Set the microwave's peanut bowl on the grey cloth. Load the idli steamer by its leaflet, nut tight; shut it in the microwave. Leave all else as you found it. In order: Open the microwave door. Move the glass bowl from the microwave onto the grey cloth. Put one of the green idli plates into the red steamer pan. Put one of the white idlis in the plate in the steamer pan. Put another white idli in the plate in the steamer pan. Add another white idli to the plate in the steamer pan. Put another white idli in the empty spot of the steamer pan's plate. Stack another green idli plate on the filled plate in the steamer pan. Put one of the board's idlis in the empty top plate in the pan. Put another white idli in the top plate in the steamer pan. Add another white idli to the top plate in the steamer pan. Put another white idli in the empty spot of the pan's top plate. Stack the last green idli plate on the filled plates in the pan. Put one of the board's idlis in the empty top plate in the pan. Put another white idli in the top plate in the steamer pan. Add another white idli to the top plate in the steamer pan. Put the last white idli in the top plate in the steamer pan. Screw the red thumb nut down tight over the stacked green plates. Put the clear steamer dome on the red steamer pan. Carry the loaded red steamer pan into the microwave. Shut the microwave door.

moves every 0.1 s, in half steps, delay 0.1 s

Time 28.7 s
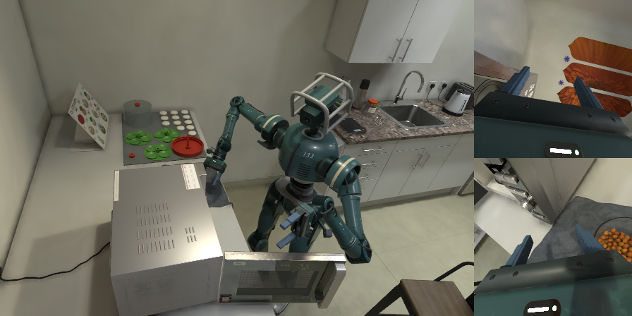C536 R491760546467566433420518557084e520699651 L557685406425508435492400497088e649736437

R525484471547526450500
R540470480555528453500
R554460490557530459500
R567454495560532466500
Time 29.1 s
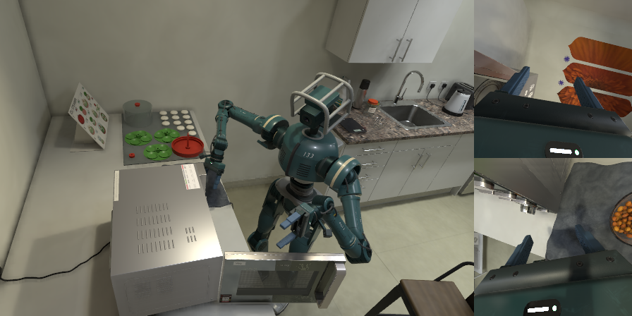C536 R497755540486592465441521578084e503698632 L557685406425508435492400497088e649736437

R577448500560534472500
R558460501543524483500
R527482502
R504498505504502499500
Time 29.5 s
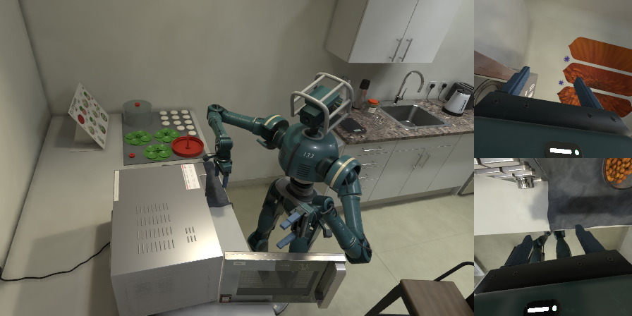C536 R510746539499600498459501591084e494694614 L557686406425508435492400496088e649736437

hold
hold
hold
hold
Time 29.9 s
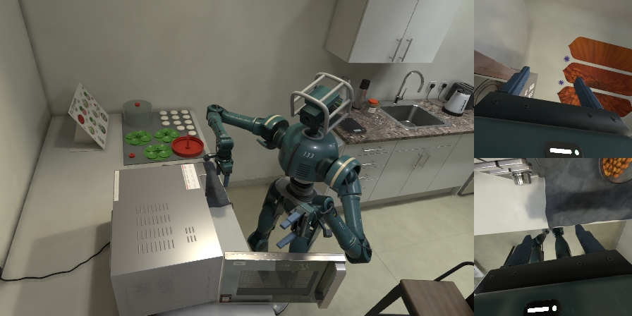C536 R510746540500600500460500591084e494694613 L557685406425508435492400497088e649736437

R499502498
R499502498
hold
hold
